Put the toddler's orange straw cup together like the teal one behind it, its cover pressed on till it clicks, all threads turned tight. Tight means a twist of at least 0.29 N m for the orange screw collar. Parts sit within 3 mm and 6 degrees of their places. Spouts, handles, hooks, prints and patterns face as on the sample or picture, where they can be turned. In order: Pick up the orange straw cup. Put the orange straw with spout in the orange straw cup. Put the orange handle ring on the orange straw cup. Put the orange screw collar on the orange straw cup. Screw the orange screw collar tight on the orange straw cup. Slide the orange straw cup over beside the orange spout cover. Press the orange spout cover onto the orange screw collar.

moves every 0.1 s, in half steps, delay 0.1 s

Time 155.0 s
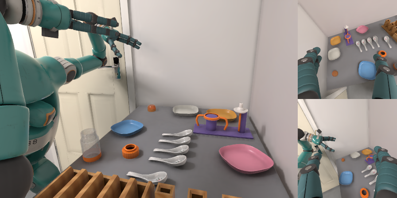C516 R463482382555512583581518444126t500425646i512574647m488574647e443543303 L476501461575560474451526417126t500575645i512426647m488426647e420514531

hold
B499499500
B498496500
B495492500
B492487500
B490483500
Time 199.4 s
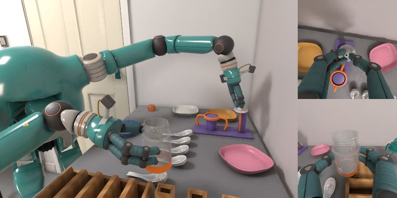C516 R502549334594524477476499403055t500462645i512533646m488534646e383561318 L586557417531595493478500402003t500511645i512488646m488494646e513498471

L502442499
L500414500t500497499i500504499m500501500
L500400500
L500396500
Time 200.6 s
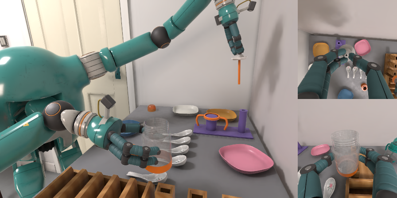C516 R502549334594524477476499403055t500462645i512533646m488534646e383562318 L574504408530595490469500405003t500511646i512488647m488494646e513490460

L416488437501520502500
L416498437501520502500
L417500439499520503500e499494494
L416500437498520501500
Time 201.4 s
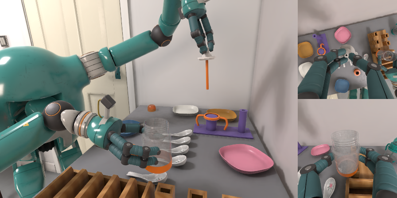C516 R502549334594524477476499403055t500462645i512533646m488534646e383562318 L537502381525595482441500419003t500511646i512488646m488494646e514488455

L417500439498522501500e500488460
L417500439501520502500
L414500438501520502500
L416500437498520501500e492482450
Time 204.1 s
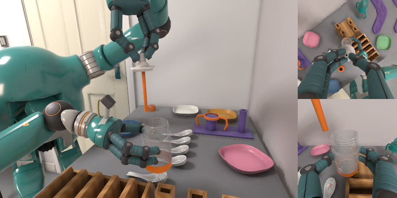C516 R502549334594524477476499403055t500462645i512533646m488534646e383562318 L496503342516596476416500446003t500511646i512488646m488494646e509481421

L524546468
L510560488
L502564499
L500564500e514522513
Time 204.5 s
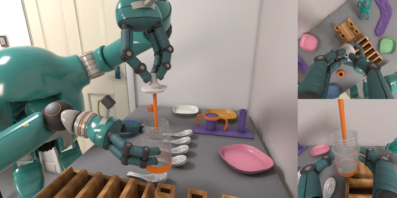C516 R502549334594524477476499403055t500462645i512533646m488534646e383562318 L500514336516596477415501447003t500511646i512488646m488494646e509485417

L500558500
L498546501
L500524500
hold
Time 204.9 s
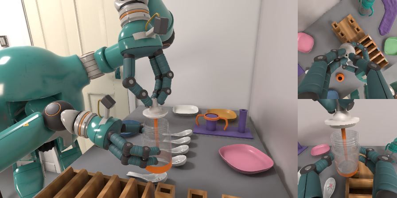C516 R502549334594524477476499403055t500462645i512533646m488534646e383561318 L500525336516596477416501446003t500511646i512488646m488494646e512490419

hold
hold
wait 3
L502502499503500505500
L503504496503500510500
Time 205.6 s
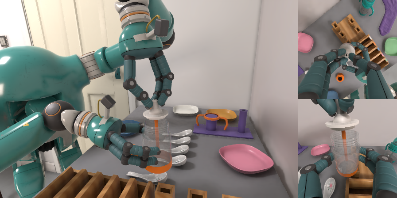C516 R502549334594524477476499403055t500462645i512533646m488534646e383562318 L500525336515596477416501446003t500511646i512488646m488494646e512490419

L503508496502500508500
L502512499
L500512500
L500512500t500498500i500503499
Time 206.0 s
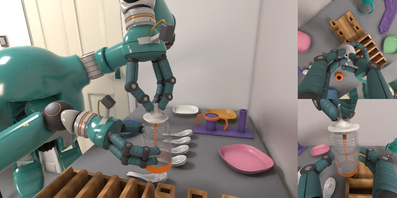C516 R502549334594524477476499403055t500462645i512533646m488534646e383562318 L501527336511597479416498447003t500511646i512488646m488494646e512491418

Lt500499500i500501500
Lt500501500i500499500m500499500
Lt500502499i500498500m500497500
Lt500503499i500497499m500496500
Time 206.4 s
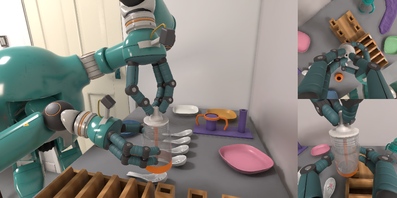C516 R502549334594524477476499403055t500462645i512533646m488534646e383562318 L501528336511597479416498446005t500512646i512487647m488494646e512492419

Lt500504500i500496500m500495500
Lt500509500i500492500m500488500
Lt500507500i500494500
Lm500492501
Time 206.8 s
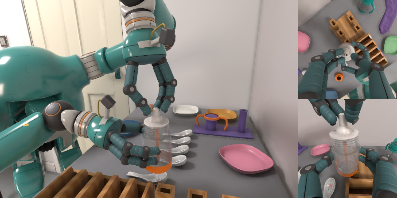C516 R502549334594524477476499403055t500462645i512533646m488534646e383562318 L501528336511597479416498447018t500519646i512482647m488485646e512492419

hold
hold
Rt500534491i500472491
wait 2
L500482500
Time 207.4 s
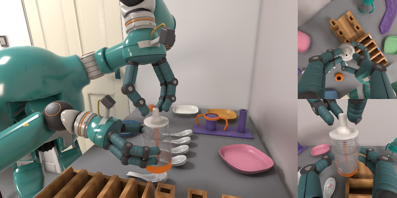C516 R502549334594524477476499403055t500461645i512533646m488533646e383562318 L501528336511597479416498446025t500521645i512479646m488480647e512492419

L500462500
L500450500
L501448502
L500452500
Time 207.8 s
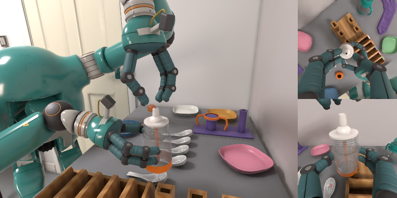C516 R502549334594524477476499403055t500461645i512533646m488533646e383562318 L501521336511597479416498447025t500521645i512479646m488480647e511490418

L500466500
L500482500
hold
hold
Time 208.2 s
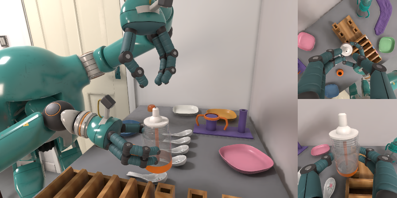C516 R502549334594524477476499403055t500461645i512533646m488533646e383562318 L501514336511597479415498447025t500521645i512479646m488480647e509487416

hold
L500500500 B499501505
B497505519
B494509536
B491512548
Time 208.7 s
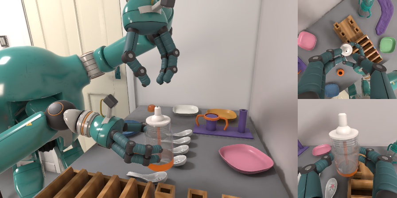C516 R504549338595524479479499402055t500461645i512533646m488533646e386561319 L503514339512597479417498445025t500521645i512479646m488480647e510487420

B491513548
B493510538
B497505520
hold
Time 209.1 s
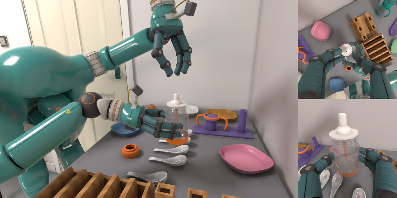C516 R517549363597524492492499400055t500461645i512533646m488533646e402562327 L516514364514597480425497434025t500521645i512479646m488480647e512487444

hold
hold
hold
hold
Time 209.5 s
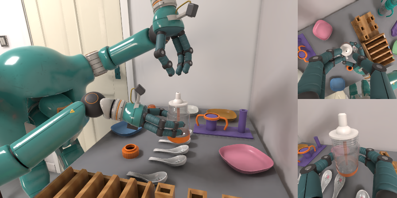C516 R517549363597524493493499400055t500461645i512533646m488533646e403562327 L516514364514597481426498433025t500521645i512479646m488480647e512487445

hold
R484506504500490500500 L513512520500492500500t500502500i500499500m500498500
R467510510500480500500 L527524544499484498500t500510500i500490500m500490500
R459514512500474500500 L540534565499478498500t500518500i500482500m500481500
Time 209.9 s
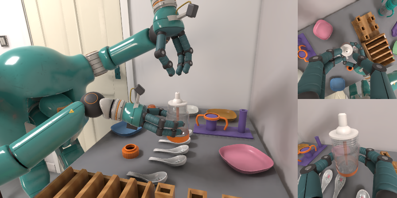C516 R515550364597524498498499400055t500461645i512533646m488533646e399562324 L519515368516597481428498430027t500523645i512479646m488479647e513488450

R455516514500472500500 L545538574499474498500t500524500i500476500m500476500
R453518513501470502500 L547542579501472497500t500521500i500479500m500479500
R453516513501470502500e453472452 L547540579501472497500t500513500
R455516512500472500500e454466454 L548540576501472497500
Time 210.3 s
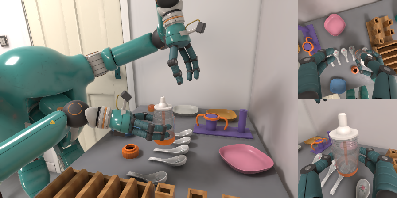C516 R507553367596525515516499401055t500461645i512533646m488533646e391561317 L527523382520597484441499419072t500545646i512456647m488456647e515491462

R455516512500470500500e458462457 L549542578501472497500
R455516512501470502500e461456459 L549542578499472498500
R455516512501470502500e466446459 L547542579499472498500
R453516513500470500500e472434463 L546540577501474497500
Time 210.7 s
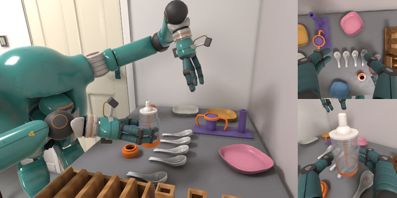C516 R495557371589525538540499408055t500461645i512533646m488533646e380550306 L539533401526596489462499407084t500551646i512450647m488451647e513495482

R453516513500470500500 L549542578501472497500
R455516514501470502500 L548542576499472498500
R457516513501472502500 L546546576499474498500
R463512508501476502500 L543552570501476497500
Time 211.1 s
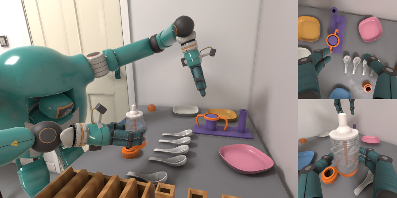C516 R486560374579525555557499418055t500461645i512533646m488533646e377537300 L549541416528596494480500402084t500551646i512450647m488450647e510496491

R471510506501482502500 L537558560501478497500
R486506503500490500500 L524554537499486498500
R494502501 L511546517500494500500
L503526505
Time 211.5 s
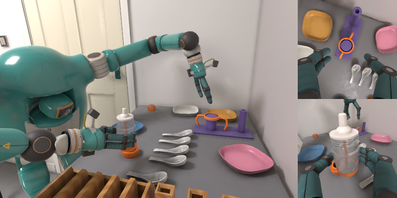C516 R480562375572525565567500426055t500461645i512533646m488533646e379520299 L557553429530595498495500400084t500551646i512450647m488450647e507497498

L500508500
hold
hold
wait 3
L507520501
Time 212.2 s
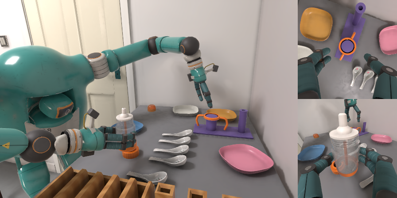C516 R480562375571525565568499426055t500461645i512533646m488533646e380520299 L557556429530595499496500400084t500551646i512450647m488450647e507498498

L513540500
L516546501
L513544500
L512538501
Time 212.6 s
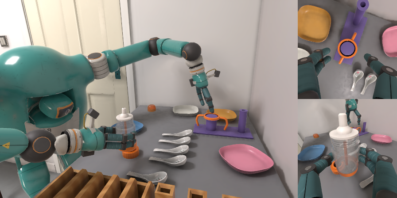C516 R480562375571525565568499426055t500461645i512533646m488533646e380520299 L560564429530595499496500400084t500551646i512450647m488450647e508500496

L512534501
L511530499
L509528500
L504516500
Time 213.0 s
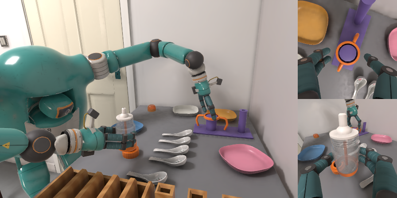C516 R480562375571525565568499426055t500461645i512533646m488533646e380520299 L562571429530595499496500400084t500551646i512450647m488450647e509501495

hold
L500500500
Lt500495500i500504500m500503500
Lt500494500i500505500m500504500
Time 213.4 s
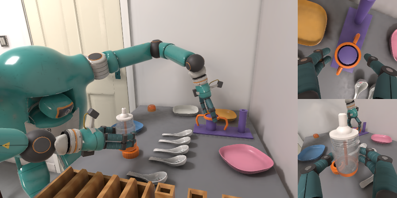C516 R480562375571525565568499426055t500461645i512533646m488533646e380520299 L563573429530595499496500400082t500550646i512451647m488451647e509502495

Li500505500
Li500505500m500504500
Li500505500m500504500
Lt500499500i500505500m500504500
